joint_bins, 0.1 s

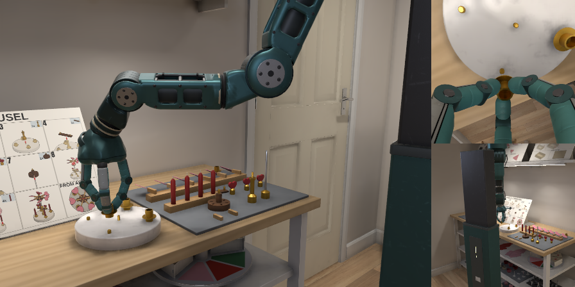R joints -41 16 74 -16 -56 -154, 432 274 894, -3 -3 -100, -94 -34 4, 12, tips 0 -12 152, 14 8 152, -13 8 151. Torso joints 845. Base. Camera -190 739 1162, 59 -79 -18, -80 -60 0

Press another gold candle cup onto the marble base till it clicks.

128 128 126 128 130 129 0 128 128 128 128 128 128 128 128 128 128 128 128 128
